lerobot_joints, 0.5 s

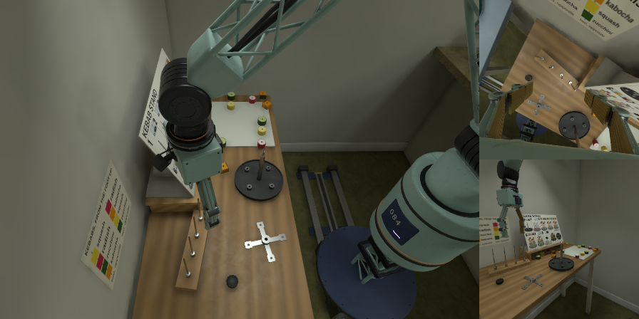R joints 8 34 100 0 46 -20, 788 -107 241, -1 0 -100, 20 -98 -1, 137. Torso joints 158. Base. Camera 821 286 874, -20 -61 -77, -96 26 5
{"j1.pos": 8.1, "j2.pos": 34.3, "j3.pos": 100.3, "j4.pos": 0.1, "j5.pos": 46.1, "j6.pos": -19.9, "grip.pos": 78, "t1.pos": 157.6, "forward.pos": 0.0, "left.pos": 0.0, "turn_left.pos": 0.0}

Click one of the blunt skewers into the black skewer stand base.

{"j1.pos": 8.1, "j2.pos": 36.8, "j3.pos": 98.6, "j4.pos": -0.2, "j5.pos": 44.6, "j6.pos": -25.0, "grip.pos": 35, "t1.pos": 157.7, "forward.pos": 0.1, "left.pos": 0.1, "turn_left.pos": 0.0}
